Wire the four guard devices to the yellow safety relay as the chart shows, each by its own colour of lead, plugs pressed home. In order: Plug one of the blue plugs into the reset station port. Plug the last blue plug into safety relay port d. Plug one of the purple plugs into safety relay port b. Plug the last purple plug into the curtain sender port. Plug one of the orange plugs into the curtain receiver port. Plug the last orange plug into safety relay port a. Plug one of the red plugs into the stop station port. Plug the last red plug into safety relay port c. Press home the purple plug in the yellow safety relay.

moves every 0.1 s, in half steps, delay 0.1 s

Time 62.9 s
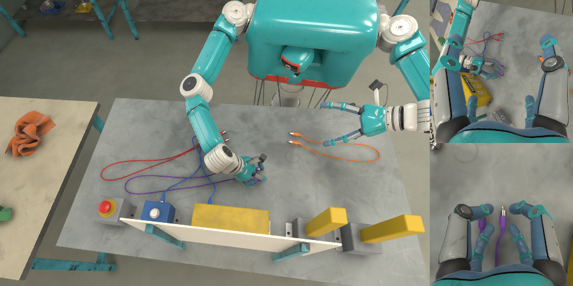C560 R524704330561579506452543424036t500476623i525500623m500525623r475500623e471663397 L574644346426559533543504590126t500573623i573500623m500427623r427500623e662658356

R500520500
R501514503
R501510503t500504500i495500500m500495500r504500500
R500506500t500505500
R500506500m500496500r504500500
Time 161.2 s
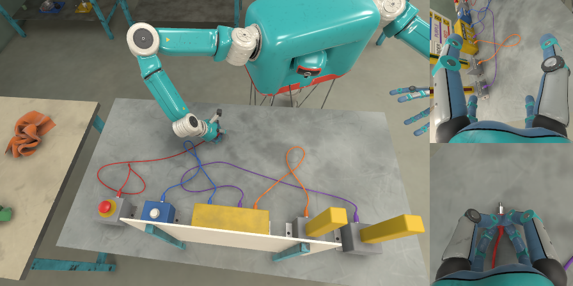C560 R490710381551579534493543410006t500495616i505500615m500514620r485500621e435618409 L626646355420559491492504600126t500573623i573500623m500427623r427500623e698659409

R501440494500502500500e495502541
R504416477500512500500e495500548
R505406459501524498500e497500542
R506420450501540498500e498502536
R507444448501552498500e498502531
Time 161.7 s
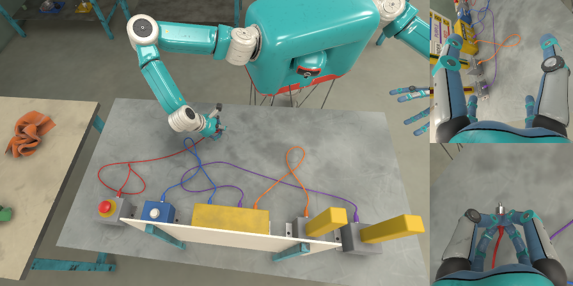C560 R491695375554579529484543411005t500495616i505500615m500514620r485500621e434618418 L626646355420559491492504600126t500573623i573500623m500427623r427500623e698659409

R506462450501558498500
R505472452500560500500
R505480455500558500500
R504486456498558499500
R504490456499560497500
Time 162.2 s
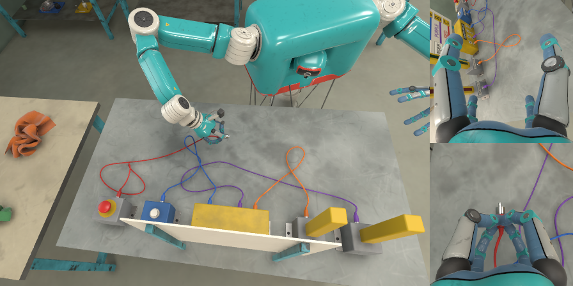C560 R493685361561579499442544431005t500495616i505500615m500513620r485500621e434618425 L626646355420559491492504600126t500573623i573500623m500427623r427500623e698659409

R504492456501560498500
R505494455500558500500e502490497
R505496455500558500500
R503498458498556499500m500469474
R503500463498552499500
